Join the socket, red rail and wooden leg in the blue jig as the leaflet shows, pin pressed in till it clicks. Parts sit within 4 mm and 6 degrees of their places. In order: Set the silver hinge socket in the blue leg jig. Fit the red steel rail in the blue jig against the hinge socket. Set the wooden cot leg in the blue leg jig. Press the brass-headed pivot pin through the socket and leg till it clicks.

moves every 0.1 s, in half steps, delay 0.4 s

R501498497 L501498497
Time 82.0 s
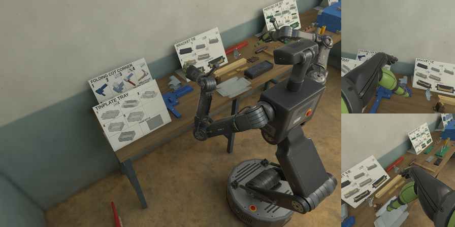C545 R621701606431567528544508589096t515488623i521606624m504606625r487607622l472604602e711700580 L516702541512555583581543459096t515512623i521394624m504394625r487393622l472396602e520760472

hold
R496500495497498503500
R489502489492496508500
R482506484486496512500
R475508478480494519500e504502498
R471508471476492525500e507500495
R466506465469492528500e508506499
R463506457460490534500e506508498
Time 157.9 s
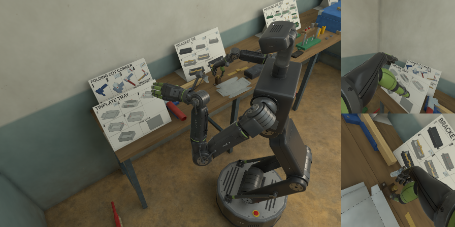C545 R562771617501600501411500546036t515521625i521572625m504573625r487573622l472575609e657732587 L477677473470555578590543505096t515512623i521394624m504394625r487393622l472396602e514735414

hold
Rt500506500i500495500m500495500r500494500l500495500
Rt500505500i500495500m500495500r500494500l500495500
Rt500505500i500495500m500495500r500494500l500495500
Rt500505500i500495500m500495500r500494499l500495500
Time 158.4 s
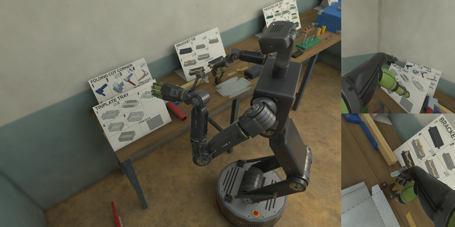C545 R562771616501600501411500546030t515524625i521569625m504570625r487570622l472572609e657733587 L477677473469555578590543505096t515512623i521394624m504394625r487393622l472396602e514735414

Rt499505500i500495500m500495500r500494499l500495500
Rt499505500i500495500m500495500r500494500l500495500
Rt500500499i500499500m500495500l500495500
Rm500495500r500495500l500495500
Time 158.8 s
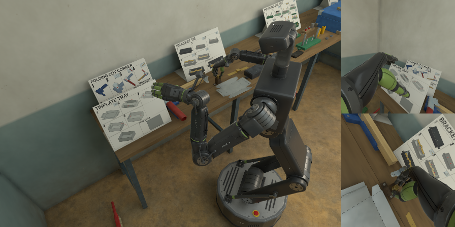C545 R562771616501600501411500546018t516531625i521563625m504564625r487562622l472566609e657733587 L477677473470555578590543505096t515512623i521394624m504394625r487393622l472396602e514735414

Rt500500499m500495500r500495500l500495500
Rm500495500l500495500
Rt500503499i500498499m500499499r500499500
Rt501509498i500495499m500499499
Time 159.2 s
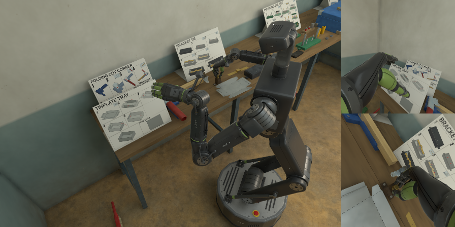C545 R562771616501600501411500546012t515532625i521561626m504557625r487556622l472559609e657733587 L477677473470555578590543505096t515512623i521394624m504394625r487393622l472396602e514735414

Rm500500499
Rt501509498i500495499m500498499
Rt501510497i499493497m500497498
Rt501510497
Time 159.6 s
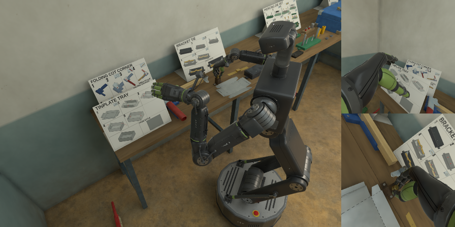C545 R562771616501600501411500546010t515532624i521560625m504554625r487552622l472554609e657733587 L477677473470555578590543505096t515512623i521394624m504394625r487393622l472396602e514735414

Rt501511497i499492498m500496499r500499500l500499500
hold
hold
R502484499
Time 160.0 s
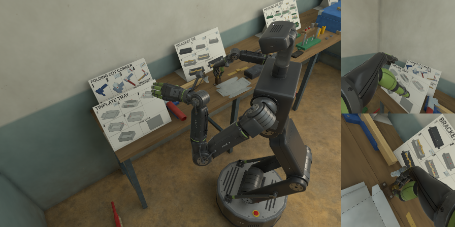C545 R562771616501600501411500546008t515534624i521560625m504554625r487552622l472554609e657733587 L477677473470555578590543505096t515512623i521394624m504394625r487393622l472396602e514735414

R499468498
R497444497
R490430491
R470428485t501513496i500490496
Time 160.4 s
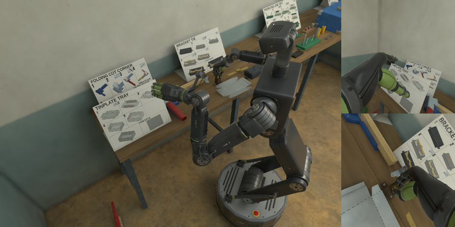C545 R562771616501600501411500546008t515534624i521560626m504554625r487551622l472553609e657733587 L477677473470555578590543505096t515512623i521394624m504394625r487393622l472396602e514735414

R445438473t501511497i500491497
R423456465
R407470459i499492497
R399480456
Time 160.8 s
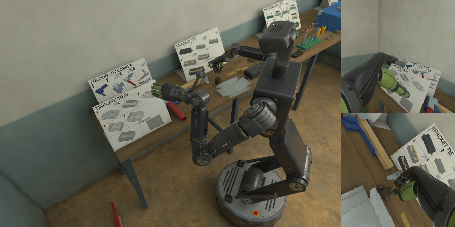C545 R560759616500600501411500546008t515534624i521560626m504554626r487551622l472553609e655729590 L477677473469555578590543505096t515512623i521394624m504394625r487393622l472396602e514735414

R397482452
R397484452
R398486454t502513496i499491497m501497498
R398492454t502512496
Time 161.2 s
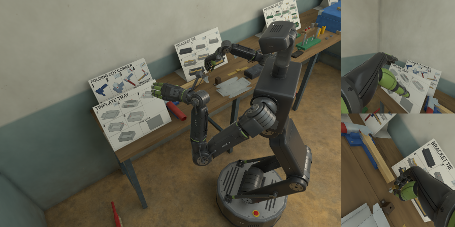C545 R543751608501600501411501546007t514534624i521559626m504554625r487551622l472553609e638730594 L477677473469555578590543505096t515512623i521394624m504394625r487393622l472396602e514735414

R398494454t502513496i499490497
R398496454t502515495i499489496m500496498
R398496454t502516495
R399500456i500488496
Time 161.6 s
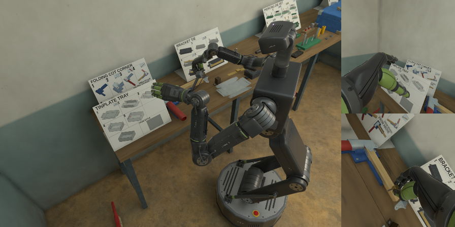C545 R520749599501600501411501546007t515534624i521560626m504554625r487551622l472553609e613734591 L477677473469555578590543505096t515512623i521394624m504394625r487393622l472396602e514735414

R402504457
R407512459
R415518462
R439518473
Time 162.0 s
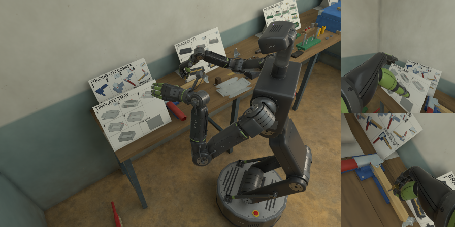C545 R498748589502600501411501546007t515535624i521560626m504554625r487551622l472553609e591732583 L477677473469555578590543505096t515512623i521394624m504394625r487393622l472396602e514735414

R466514486500500504500
R488508496
R500504500t502512496i498488496m501497499
Rt502509497i498490496m501498499
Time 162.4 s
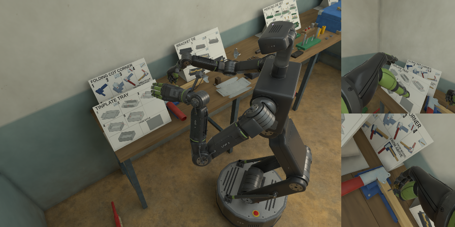C545 R478752580502600501411501546006t515535624i522560626m504553625r487551622l472553609e574726572 L477677472469555578590543505096t515512623i521394624m504394625r487393622l472396602e514735414

hold
Rm500498499
Rt501511497
hold
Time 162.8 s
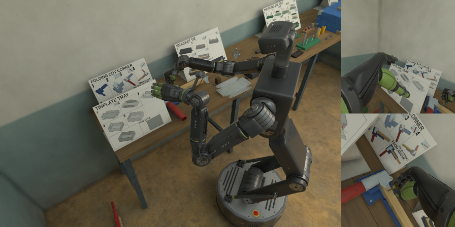C545 R475753579500600501411500546007t515535624i521560626m504554625r487551622l472553609e571725569 L477677472470555578590543505096t515512623i521394624m504394625r487393622l472396602e514735414

hold
hold
hold
R505498502
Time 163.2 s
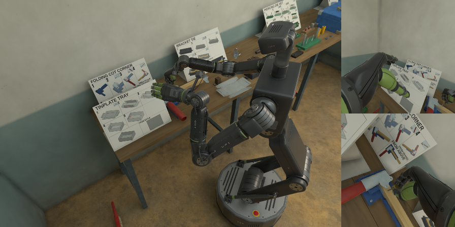C545 R475753579500600501411500546007t515534624i521560625m504553625r487551622l472553609e571726569 L477677472470555578590543505096t515512623i521394624m504394625r487393622l472396602e514735414

hold
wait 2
R498498501
R493500499
R488504496503500501500
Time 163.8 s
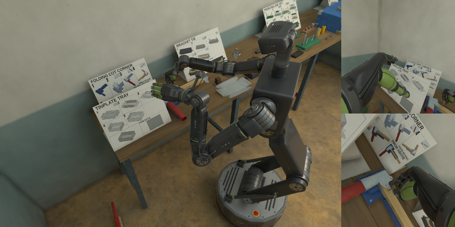C545 R475753579500600501411500546007t515534624i521560625m504553625r487551622l472553609e571726569 L477677472470555578590543505096t515512623i521394624m504394625r487393622l472396602e514735414

R482508494503500503500
R483508496m500499500
R487506501
R494504502501500502500
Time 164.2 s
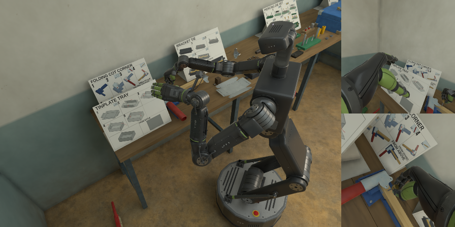C545 R474754579500600501411500546007t515534624i521560625m504553625r487551622l472553609e571725569 L477677472470555578590543505096t515512623i521394624m504394625r487393622l472396602e514735414

R501502502
R503500501
hold
hold
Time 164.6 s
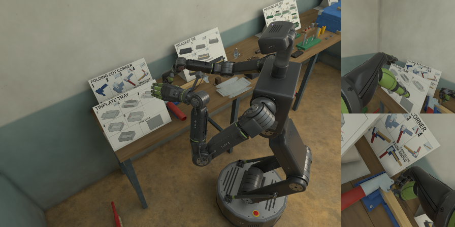C545 R470756579499600502411498546007t515534624i521560625m504553625r487551622l472553609e568724566 L477677472470555578590543505096t515512623i521394624m504394625r487393622l472396602e514735414

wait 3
R502498499
R501502502
R499504503
R500504504
R502504504
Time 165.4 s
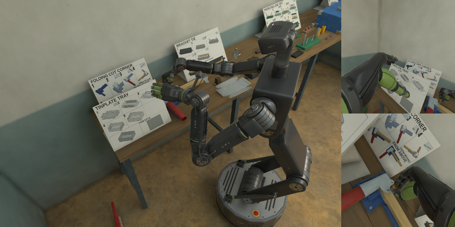C545 R470756579498600503411497546007t515534624i521560625m504553625r487551622l472553609e568724566 L477677472470555578590543505096t515512623i521394624m504394625r487393622l472396602e514735414

R503506503
R504508500
R504508500
hold
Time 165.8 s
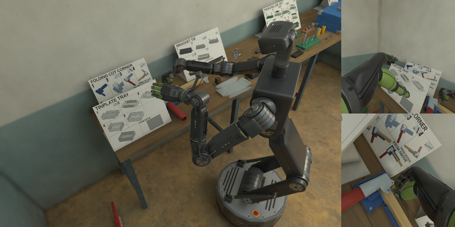C545 R469758579498600503411497546007t515534624i521560625m504553625r487551622l472553609e568724565 L477677472470555578590543505096t515512623i521394624m504394625r487393622l472396602e514735414

hold
R502498499
hold
hold
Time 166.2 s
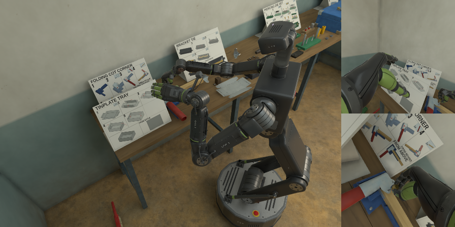C545 R469760579498600503411497546007t515534624i521560625m504553625r487551622l472553609e568725565 L477677472470555578590543505096t515512623i521394624m504394625r487393622l472396602e514735414

R504500500t502513495i500489496
R504504500t502520493i499486495m500497499
R503508501t502520492i499485494
R503512501t503520492i499484494m501496498r500499500l500499500
